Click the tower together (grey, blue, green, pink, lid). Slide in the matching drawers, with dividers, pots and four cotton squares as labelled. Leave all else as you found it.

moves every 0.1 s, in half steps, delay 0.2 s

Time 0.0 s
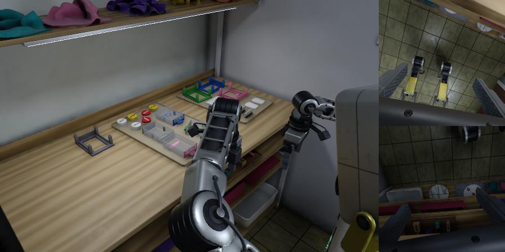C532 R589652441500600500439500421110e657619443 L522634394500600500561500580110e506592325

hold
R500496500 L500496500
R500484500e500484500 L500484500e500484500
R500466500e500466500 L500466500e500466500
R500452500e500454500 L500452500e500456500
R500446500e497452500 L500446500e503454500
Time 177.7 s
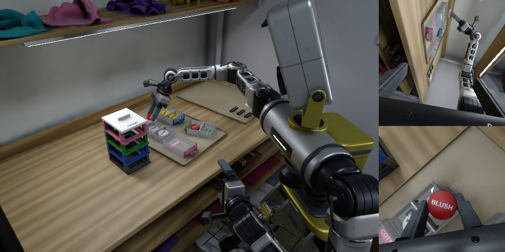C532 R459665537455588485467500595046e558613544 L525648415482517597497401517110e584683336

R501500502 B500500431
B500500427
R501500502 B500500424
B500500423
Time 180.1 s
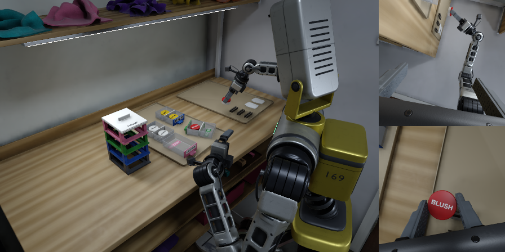C532 R545664574455588514530500596046e637613541 L536648455542517589508401516110e539683355

R437496380
R437496380
R441496382
R448496395e429502521
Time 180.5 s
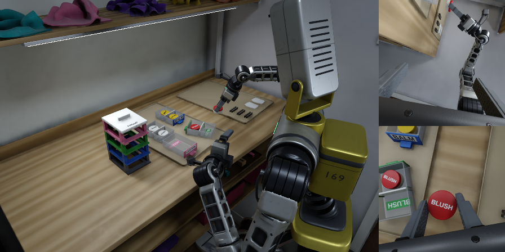C532 R532664548455588514529499596046e628613544 L536648455542517589508402516110e539683355

R456498414e431498517
R471498445
R485500472
R495498489
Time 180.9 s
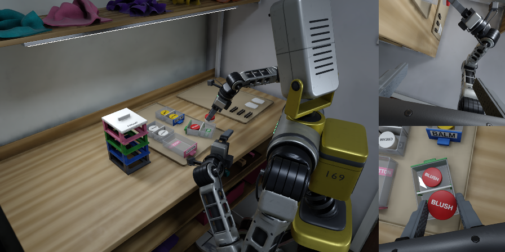C532 R522663530455588515530499595046e615614547 L536648455542517589507401516110e539683355

R499500496
hold
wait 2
R501512502
R500526500
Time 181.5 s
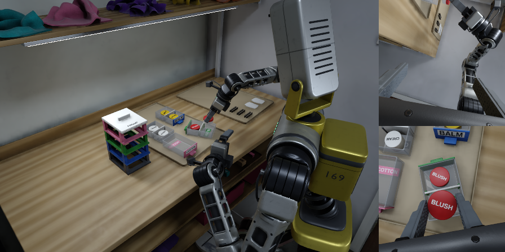C532 R522663528455588514530500596046e613614548 L536648455542517589508401516110e539683355

R500544500
R500558500
R500558500
R500546500
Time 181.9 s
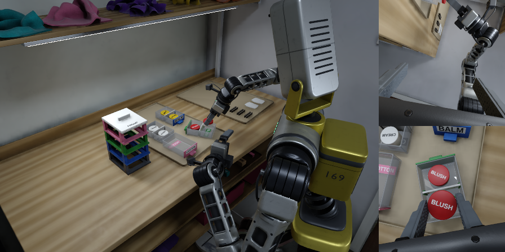C532 R522670528455588514530500596046e613616548 L536648455542517589508401515110e539683355

R500526500
hold
hold
R500500500499500498504
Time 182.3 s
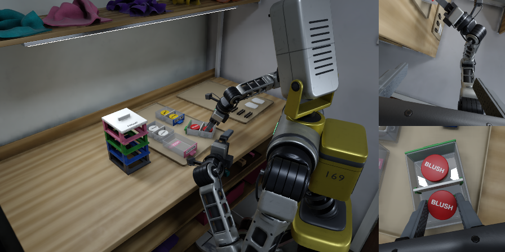C532 R522678528455588514530500596046e612618548 L536648455542517589508401515110e539683355

hold
hold
R500500500
R500496500
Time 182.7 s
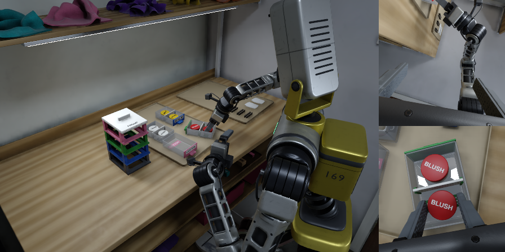C532 R522678528455588514530500596050e612618548 L536648455542517589508401516110e539683355

R500480500
R501458502
R510442510500506500500
R521438522500516497500
R541460547497534492500
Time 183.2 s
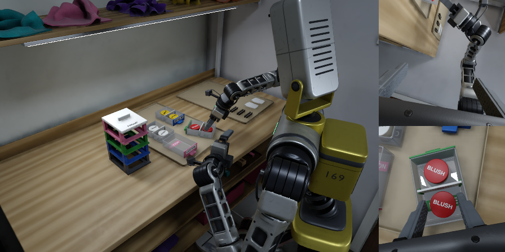C532 R522670529456588514531500595050e614616548 L536648455542517589507401515110e539683355

R564488573494552487500
R582506591490568485500
R593510601487576485540
R597510603485578486500
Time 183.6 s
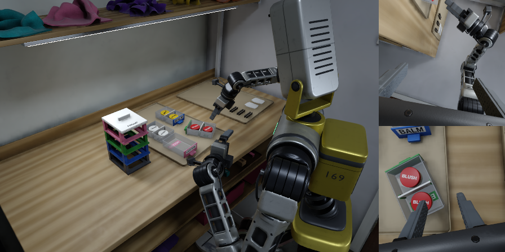C532 R533665541467592523557500582050e619614547 L536648455542517589508401515110e539683355

R598510600484578487500
R597510598483578490500
R594508598481578494500
R593508596480578497500
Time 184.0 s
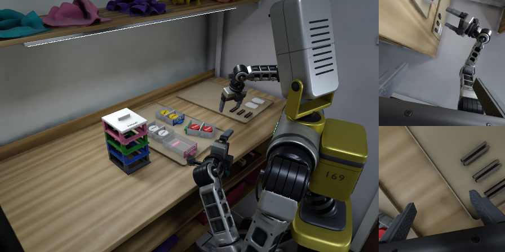C532 R556668565493597523595500530090e632613543 L536648455542517589507401515110e539683355

R593508596482576498500
R589508594482576503500
R585508592483574504500
R570506578486562505500
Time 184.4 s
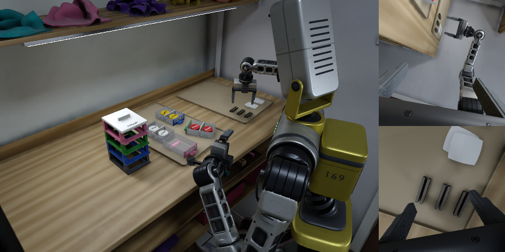C532 R573669583502599511598500480090e635612542 L536648455542517589508401515110e539683355

R552504559489548505500
R530502535495528503500
R513502515498512501500
R503500505
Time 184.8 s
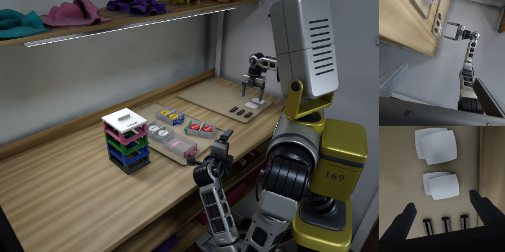C532 R587670598500600499580500440090e633613543 L536648455542517589508402516110e539683355

hold
hold
hold
R500522500
R501544502503500500500
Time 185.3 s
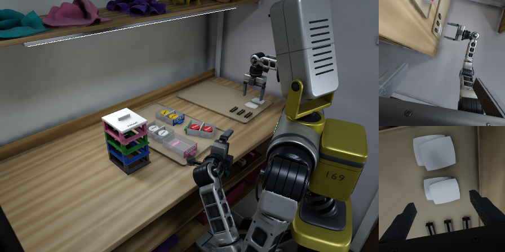C532 R588670599500600499579499439090e632613543 L536648455542517589508401516110e539683355

R501558502
R500558500
R500538500
hold
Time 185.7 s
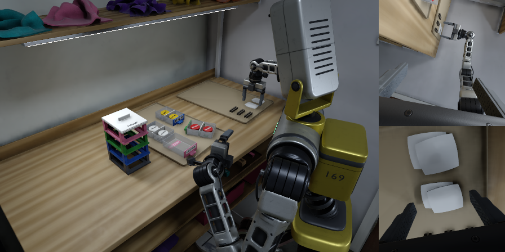C532 R588681599500600501579500439090e632614543 L536648455542517589508401516110e539683355

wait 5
R498502501
hold
hold
R497500500500500500460
R497500500500500500460
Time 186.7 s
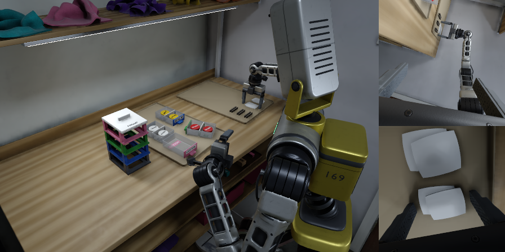C532 R588683599500600500579500439090e631614543 L536648455542517589508401515110e539683355

R500500500500500500460
R501500502500500500490
R500500500500500500490
R500500500501500502490
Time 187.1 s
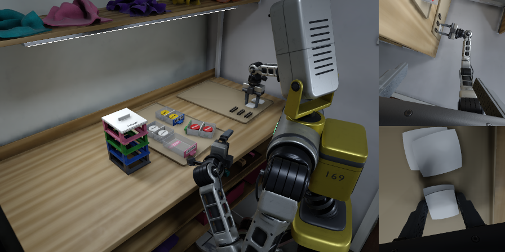C532 R588683599500600500579500439031e631614543 L536648455542517589507401516110e539683355

hold
R500500500500500500500
R500498500
R500476500
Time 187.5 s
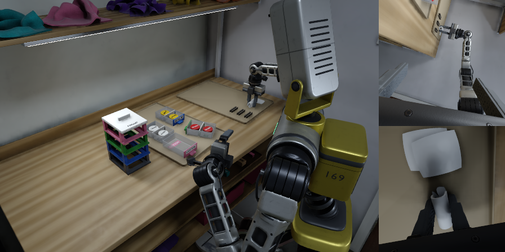C532 R588683599500600501579501439024e631614543 L536648455542517589508401515110e539683355

R496456498500496500500
R482458481500484500500
R463474462500468500500
R443486440500446500500
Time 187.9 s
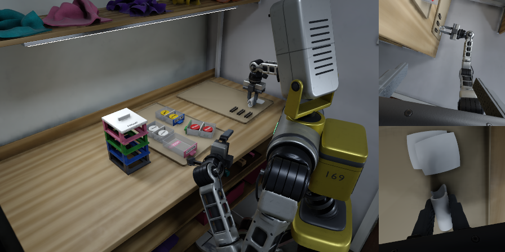C532 R587677599500600501581500441024e633613543 L536648455542517589508401515110e539683355

R422490421500428500500
R411492409499420498500
R407492404499416498500
R406492402500414500500
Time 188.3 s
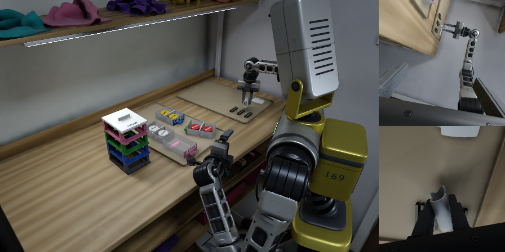C532 R573674585500600501598500481024e632613543 L536648455542517589508401516110e539683355

R407492404500414500500
R406492405498416501500
R405494403498416501500e431506517
R406492402498416501500e420506512
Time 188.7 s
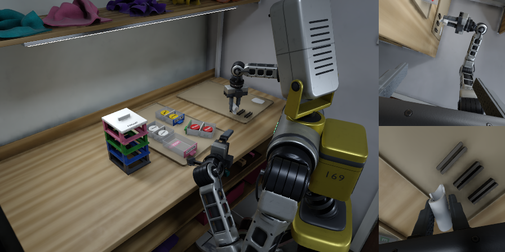C532 R553672564500600501590499543024e621616546 L536648455542517589508401516110e539683355

R407490404500414500500e408506509
R407494404500414500500e404514502
R406492405500416500500e396510495
R407492404498416501500
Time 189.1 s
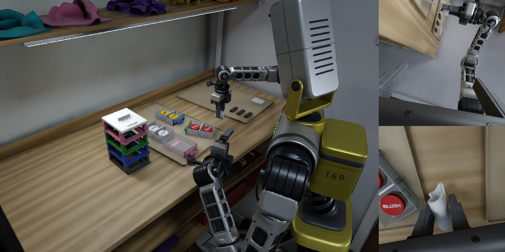C532 R533670543500600501546500589024e602618548 L536648455542517589508401516110e539683355

R407492404498416501500
R407492404500414500500
R406492405500414500500
R410492407500418500500
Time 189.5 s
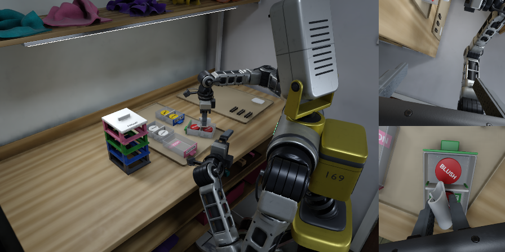C532 R513669522500600500485500599024e578619543 L536648455542517589508402516110e539683355

R417494414498424501500
R435494433500440503500
R455496454501460502500
R478498476500478500500
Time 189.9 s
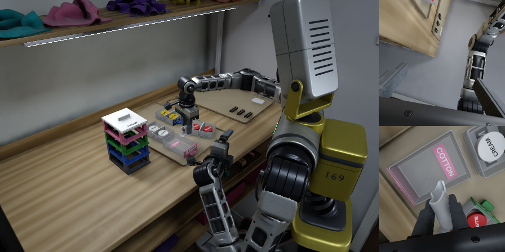C532 R494667503500600499432501574024e558618532 L536648455542517589508401516110e539683355

R493500493
hold
R500500500
hold
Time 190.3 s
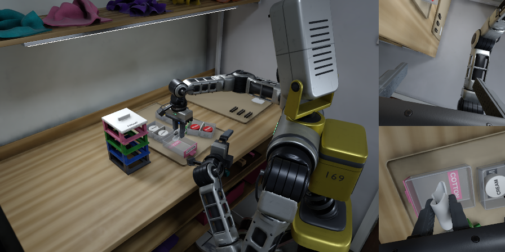C532 R490667499500600500423500563024e555618529 L536648455542517589508401516110e539683355

hold
R500512500
R500526500
R501546502
R500558500
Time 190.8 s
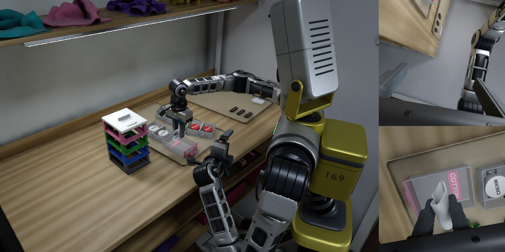C532 R490668499500600500423500564024e555619529 L536648455542517589508401515110e539683355

R500556500501500502500
R502546499
R502526499
hold
